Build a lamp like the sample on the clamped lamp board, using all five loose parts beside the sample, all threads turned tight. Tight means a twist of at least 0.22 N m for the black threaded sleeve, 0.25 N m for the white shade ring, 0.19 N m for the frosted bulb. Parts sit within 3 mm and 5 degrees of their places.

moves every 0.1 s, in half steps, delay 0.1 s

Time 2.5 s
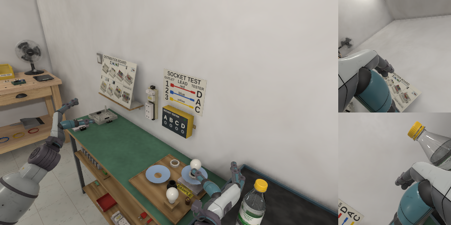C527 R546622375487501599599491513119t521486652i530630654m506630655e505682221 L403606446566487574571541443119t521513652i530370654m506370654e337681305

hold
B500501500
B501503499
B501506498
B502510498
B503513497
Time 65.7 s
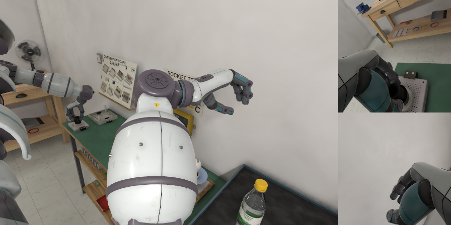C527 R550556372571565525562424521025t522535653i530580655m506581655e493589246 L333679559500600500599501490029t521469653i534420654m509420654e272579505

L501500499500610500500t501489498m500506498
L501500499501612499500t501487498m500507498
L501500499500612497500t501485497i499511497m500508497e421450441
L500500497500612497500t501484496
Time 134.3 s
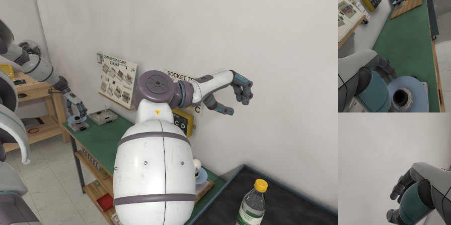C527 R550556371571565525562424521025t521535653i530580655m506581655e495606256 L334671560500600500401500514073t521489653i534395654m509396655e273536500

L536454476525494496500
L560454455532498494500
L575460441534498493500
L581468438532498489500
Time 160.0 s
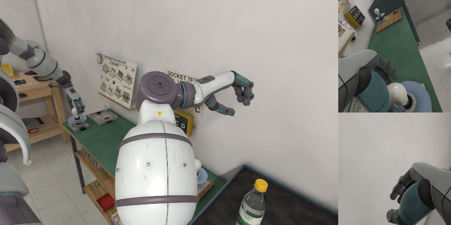C527 R551557371571565525562424521025t521535653i530580655m506581655e495606256 L334662559499600500412499548064t521484653i533400655m509400655e282531503

L497500500503392497500
L499498499503394497500
L500500497501394499500
L499500499501394501500
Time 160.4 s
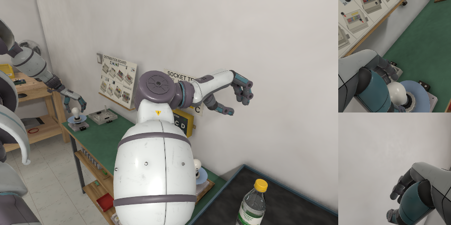C527 R550557371571565525562424521025t521535653i530580655m506581655e495606256 L333662560500600499408500461064t522484653i533400655m509400655e274521494

L499500499501398501500
L499500499501400501500e442534474
L499500499501400501500e461542492
L503500500504400501500
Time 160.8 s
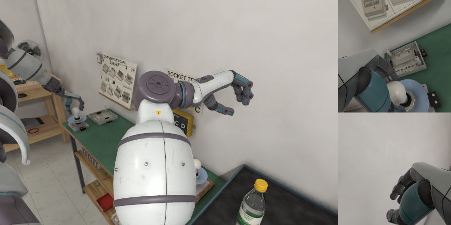C527 R550556371571565525562424521025t521535653i530580655m506581655e495606256 L333663559500600498452499412064t522484653i533400655m509400655e263523487

L504500501503396503500e488566522
L503500500500394503500
L501500499500394503500
L500500500500394503500
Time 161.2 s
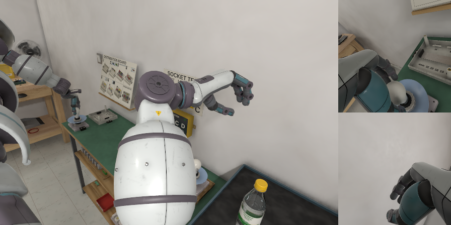C527 R550557371571565525562424521025t521535653i530580655m506581655e495606256 L333662560501600499535499406064t522484653i533400655m509400655e260536490

L500502500500392503500
L500502500499392504500t500498500i500502500m500502500
L500502500497392503500t500495500i500505500m500505500
L501502499497400503500t500495500
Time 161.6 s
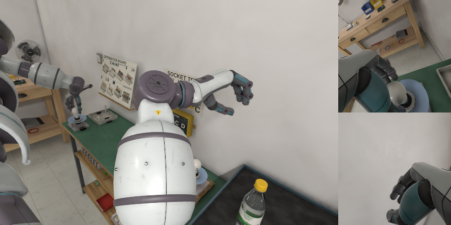C527 R550556371571565525562424521025t521535653i530580655m506581655e495606256 L333662560502600501592499460062t522484653i533401655m509401655e262563498

L501502499499430504500t500495500i500505500m500505500
L500502497499464504500t500496500i500505500m500505500
L500500497499486504500t500496500i500505500m500505500
Lt500496500i500505500m500505500
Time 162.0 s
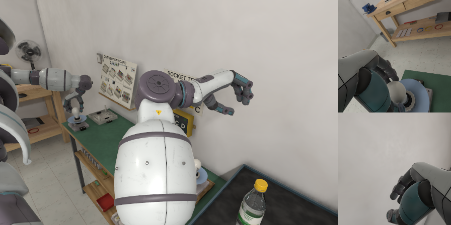C527 R550556372571565525562424522025t521535653i530580655m506581655e495606256 L333662560501600500600499502051t522478653i533407655m509406655e267584501

Lt500501500i501500500m500505500
L500500500500500500500t500497499i500502499m500501499
Lt500491499i499504499m500503499
L500500500500508500500t501485498i499507499m500505498
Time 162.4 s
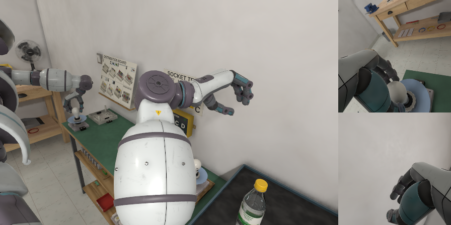C527 R550556371571565525562424521025t521535653i530580655m506581655e495606256 L333662559500600500600500503048t522478653i534409654m509410654e268585501

L501500501500544500500
L500500500500582500500t501486498i499508499m500507498
L500500500500602500500i499509499
L500500500501608499500i499508499e472342472
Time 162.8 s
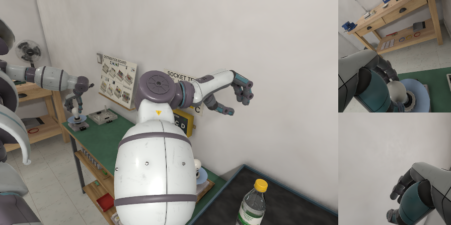C527 R550556371571565525562424521025t521535653i530580655m506581655e495606256 L333663559499600500593501463046t521476653i534409655m509410654e264575500

L500500500500608497500
L500500500500608497500
L501500499500608497500
L501500499500606497500
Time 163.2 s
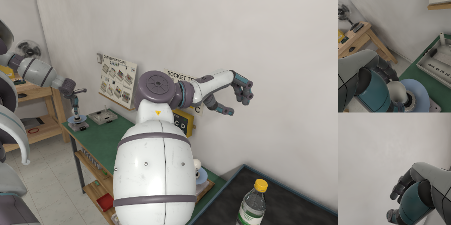C527 R550556371571565525562424521025t521535653i530580655m506581655e495606256 L333663560499600500548500412046t521476653i533410655m509410654e260544493

L501500499500604497500
L501500499500604497500e510434477
L501500499498602496500
L501500499498602496500
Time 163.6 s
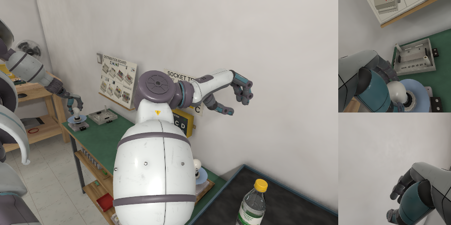C527 R550556371571565525562424521025t521535653i530580655m506581655e495606256 L333663560498600500462500407046t521476653i533410655m509410654e261526487

L501500499498602496500
L501500499499604499500
L501500499499606499500e541516538
L503500497497606497500
